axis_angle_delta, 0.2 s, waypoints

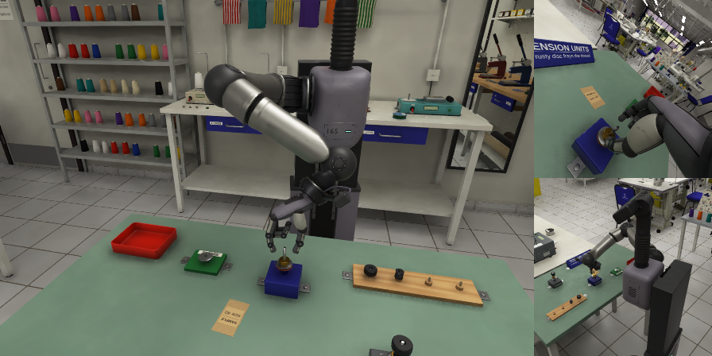R 487 -154 98, 25 -3 -97, 0 -100 3, 20, tips 12 17 104, 13 62 105, 5 37 62, -8 34 55. Base. Camera 1029 -161 501, -91 -5 -42, -5 100 0

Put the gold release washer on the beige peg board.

position: 0.0 0.0 -2.3; rotation: 0.01 0.35 -0.94 0.3; gripper: 2.0; thumb: 0.0 0.0 0.0; index: 0.0 0.0 0.0; middle: 0.0 0.0 0.0; ring: 0.0 0.0 0.0
base: 0.0 0.0 0.0
